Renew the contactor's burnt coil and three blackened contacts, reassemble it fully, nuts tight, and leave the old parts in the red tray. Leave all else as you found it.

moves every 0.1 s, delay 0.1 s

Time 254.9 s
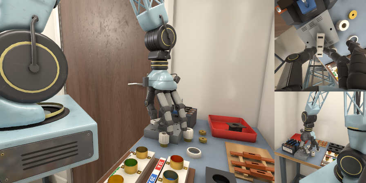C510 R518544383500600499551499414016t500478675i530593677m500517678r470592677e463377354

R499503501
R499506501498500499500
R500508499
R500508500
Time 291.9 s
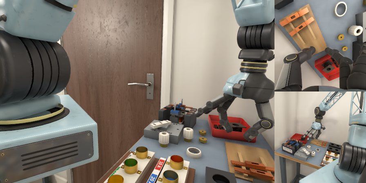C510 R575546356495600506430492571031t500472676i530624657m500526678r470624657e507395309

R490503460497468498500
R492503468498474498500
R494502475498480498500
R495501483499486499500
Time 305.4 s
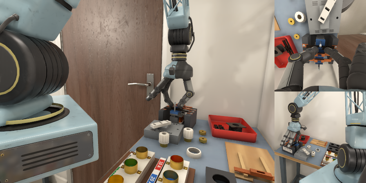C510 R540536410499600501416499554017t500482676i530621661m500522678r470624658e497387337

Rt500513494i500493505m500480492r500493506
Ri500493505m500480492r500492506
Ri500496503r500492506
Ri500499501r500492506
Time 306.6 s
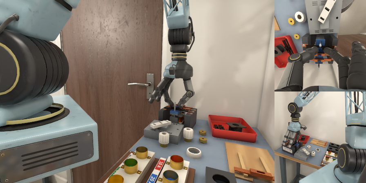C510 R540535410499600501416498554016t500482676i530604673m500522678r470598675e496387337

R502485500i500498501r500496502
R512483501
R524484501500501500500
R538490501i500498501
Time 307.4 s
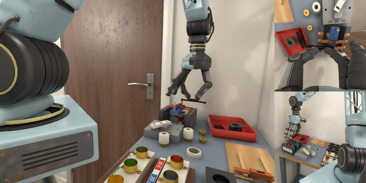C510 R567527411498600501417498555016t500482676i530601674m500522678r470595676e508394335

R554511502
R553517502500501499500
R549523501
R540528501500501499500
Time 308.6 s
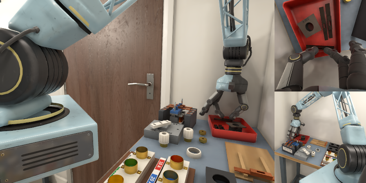C510 R598550412498600501418498557016t500482676i530599675m500522678r470595677e534417339

hold
hold
hold
hold
hold
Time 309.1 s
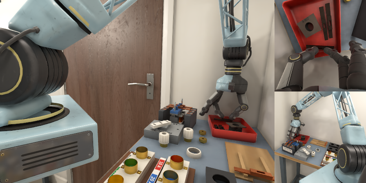C510 R598550412499600501418498557016t500482676i530599675m500522678r470595677e534417339

hold
R499504500500501500500
R500508500501501500500
R500510500501501500500
R500509499
hold
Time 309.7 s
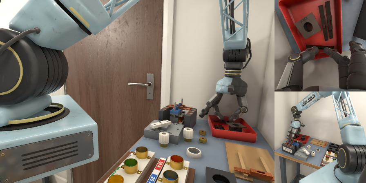C510 R598554412498600502419498559016t500482676i530599675m500522678r470595677e535418340

R500501500
hold
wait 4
Rt500511495i500501499m500482493r500503498
Rt500502498i500511493m500491496r500514492
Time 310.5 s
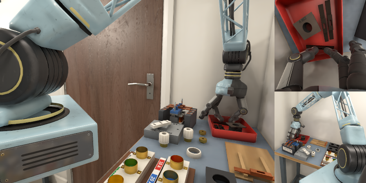C510 R598554412499600502419498559017t500482676i530600674m500522678r470596676e535418340

Rt500493500i500516490m500501499r500522487
Rt500490500i500516489m500505500r500521487
Rt500490500i500515488r500516489
Rt500494500i500512491r500511491
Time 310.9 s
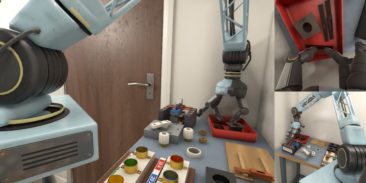C510 R598554412499600502419498559029t500473676i530619661m500525678r470621661e535418340

hold
Rr500502498
Rr500503497
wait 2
R500494500
R500487500
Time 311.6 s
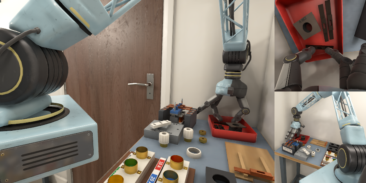C510 R598554412499600502419498559031t500472676i530625657m500526678r470622659e535418339

R500476500
R499469499
R496471491
R493480481
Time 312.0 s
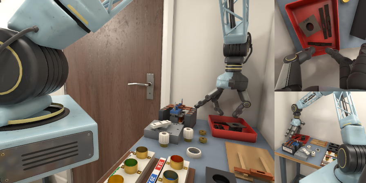C510 R598543412499600502419498559031t500472676i530625657m500526678r470622659e530412337

R488492466499499501500
R483501454500498501500
R481504446500498500500
R479505443500498500500
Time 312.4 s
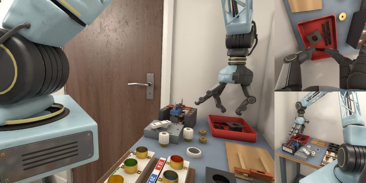C510 R591541392499600502418498557031t500472676i530625657m500526678r470622659e522405326

R479506443500498501500
R479506442500498501500
R480506441499498501500
R479505442499498501500e478489471
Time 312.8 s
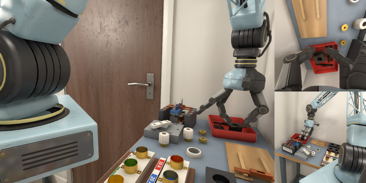C510 R583543371499600502416498555031t500472676i530625657m500526678r470622659e513398314

R479505444499498500500e478490471
R480505445500498500500e478491474
R482505450500498501500e480493479
R485505457e483495482
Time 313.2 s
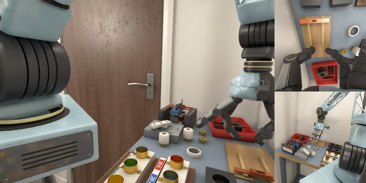C510 R573546344499600502414498551031t500472676i530625657m500526678r470622659e503394302

R488503466499499500500e487496486
R490502474499499500500e490497490
R493502483
R496501489
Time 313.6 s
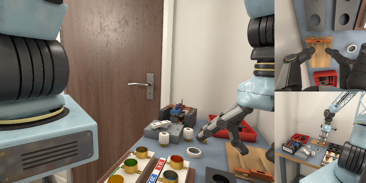C510 R569547333499600502414498550031t500472676i530625657m500526678r470622659e498393297

R499500495
hold
hold
hold
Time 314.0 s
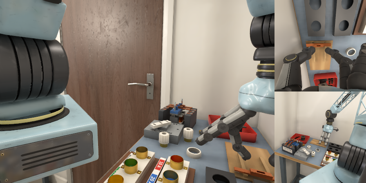C510 R569547331498600501414498550031t500472676i530625657m500526678r470622659e498393297

hold
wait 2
R500503499500501500500
R501507499500502500500
R502511499
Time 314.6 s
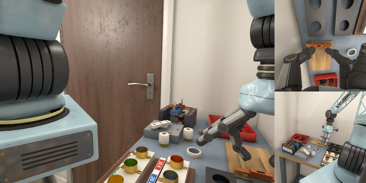C510 R569548331498600501414498552031t500472676i530625657m500526678r470622659e499394297

R502513500500501500500
R501510500
R500506500
R500503500
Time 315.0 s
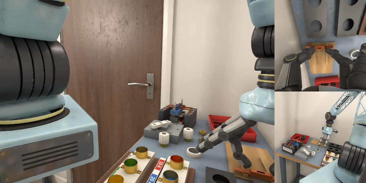C510 R569553331498600501415498553031t500472676i530625657m500526678r470622659e502396297

hold
R500500500
Rm500499500r500502498
Rm500496500
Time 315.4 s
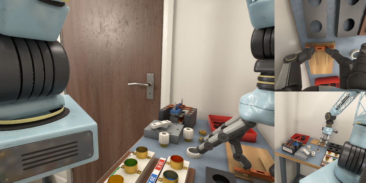C510 R569553331498600501415498552031t500472675i530625657m500526678r470622659e503396297

hold
Rm500496500r500503497
Rm500496500
Rm500496500
Rm500495500
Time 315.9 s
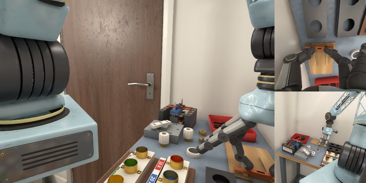C510 R569553331498600501415498552026t500471675i530625657m500520678r470621660e503396297

Rm500495500
Rm500495500
Rm500494500
Rm500494499
Rm500493499
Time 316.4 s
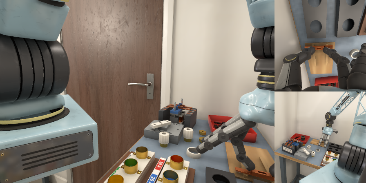C510 R569553331498600501415498552023t500471676i530625657m500517679r470621660e502396297

Rt500499500m500493499
hold
Rt500504499i500498502m500493497r500503497
Rt500510498i500493506m500487494r500499501
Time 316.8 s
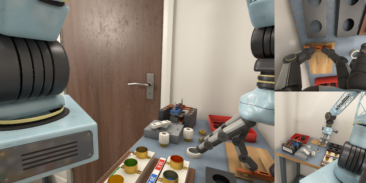C510 R569553331498600501415498552019t500471675i530625657m500513678r470621661e502396297

Rt500514496m500481490r500495504
Ri500493506r500493506
Ri500492506r500492506
Ri500492506r500493505
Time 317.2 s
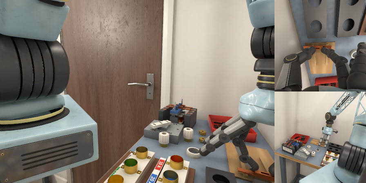C510 R569553331499600501415498552017t500472675i530618663m500512678r470616665e502396297

Ri500492506r500495503
Ri500492505
hold
R500499500i500497502r500504498
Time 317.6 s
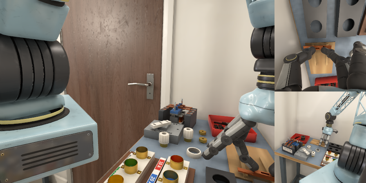C510 R569553331499600501415498552017t500472675i530606671m500512678r470603673e502396297

R500496500i500496502
R499492502
R496486509500501500500
R492481519i500497501r500499500
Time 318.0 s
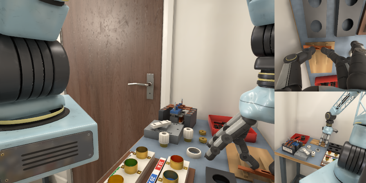C510 R569549332498600501415498553016t500472675i530602673m500512677r470608670e500394298

R488479532500501500500i500496502
R484480542500502500500i500496502r500497501
R482480548i500496502r500495503
R482479549500502501500r500494503
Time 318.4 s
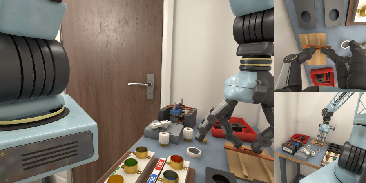C510 R564542346499600501416499555016t500472675i530598675m500512677r470605671e494388308

R482479548r500494503
R482480548501502500500
R481480549501502500500i500498500r500496502
R481480549
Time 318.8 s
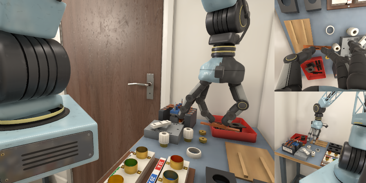C510 R556533367499600501418498557016t500472675i530596676m500512677r470599675e488383318

R482482549500501501500
R482484549500502501500
R482487551501502500500
R482490551501502500500
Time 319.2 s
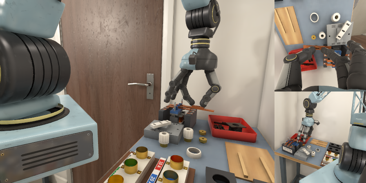C510 R548525388498600501419498559016t500472675i530594676m500512677r470596676e485381327

R482495547501502500500e508503514
R485500540
R490509527
R494516517
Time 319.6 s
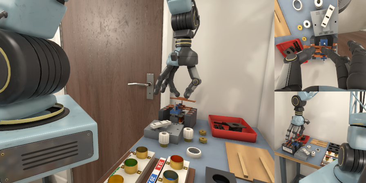C510 R541524407499600501421498561016t500472675i530594676m500512677r470596676e489383333

R498516507
R500511501500501500500
R499505499
R499502500
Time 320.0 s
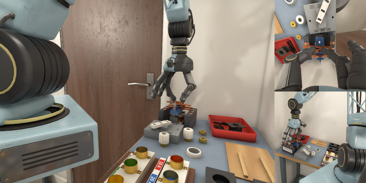C510 R540530410498600501421498562016t500472675i530594676m500512677r470596676e493385335

hold
hold
hold
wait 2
R499500501500497500500
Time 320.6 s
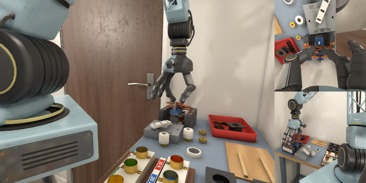C510 R540530410499600501421498562016t500472675i530594676m500512677r470596676e494385335

R497501503499495500500
R496502503499494500500
R496504503499495499500
R498509501
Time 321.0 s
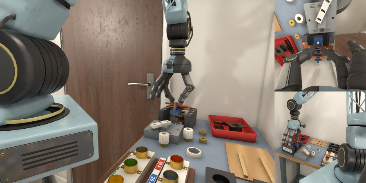C510 R538532411499600500416500555016t500472675i530594676m500512677r470596676e495386336

R499512501
R500511500
R500507500
R500504500
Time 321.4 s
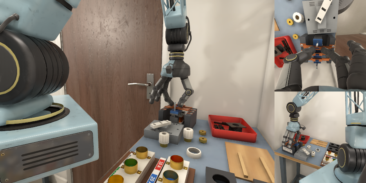C510 R538536411499600500417500555016t500472675i530594676m500512677r470596676e497387337

hold
hold
hold
hold
hold
